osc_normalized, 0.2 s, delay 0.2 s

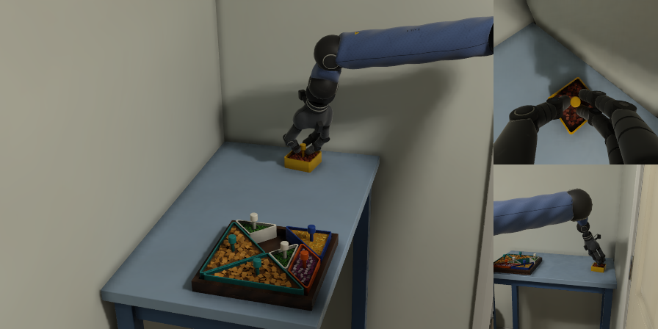R 899 -775 61, 33 -37 -87, -75 -67 1, 11, tips 0 -20 177, 15 14 178, -15 12 178. Base. Camera 314 1020 931, 35 -83 -44, -93 -37 -4

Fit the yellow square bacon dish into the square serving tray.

[-0.002, 0.019, 0.086, 0.000, 0.004, 0.008, 1.00, 0.000, 0.052, -0.020, 0.000, -0.039, -0.016, 0.000, -0.022, -0.021, 0.000, 0.000, 0.000]
